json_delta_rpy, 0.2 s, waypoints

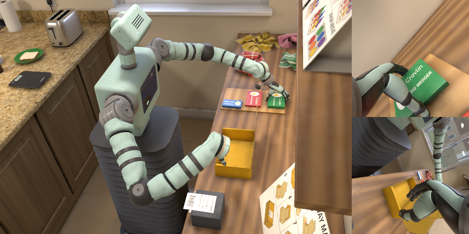R 427 -206 191, 25 9 -97, -32 95 0, 32, tips 13 17 104, 18 62 105, 4 61 105. L 607 407 20, 0 0 -100, -100 1 0, 81, tips 13 12 103, 18 -86 104, 4 -86 105. Base. Camera 590 -1094 1162, -27 72 -64, 96 26 -11

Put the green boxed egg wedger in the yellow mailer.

{"right": {"position": {"x": 0.8, "y": 0.3, "z": 0.4}, "grip": 0.39, "thumb": {"thumb_x": 0.4, "thumb_y": 0.1, "thumb_z": 0.0}, "index": {"index_x": 0.0, "index_y": -0.4, "index_z": 0.0}, "middle": {"middle_x": 0.0, "middle_y": 0.2, "middle_z": 0.1}}, "left": {"grip": 0.83, "thumb": {"thumb_x": 0.1, "thumb_y": -14.3, "thumb_z": 2.0}, "index": {"index_x": -0.9, "index_y": 8.1, "index_z": 2.3}, "middle": {"middle_x": 0.0, "middle_y": 1.1, "middle_z": 0.5}}, "base": {"forward": 0.3, "left": 0.9, "turn_left": 0.0}}
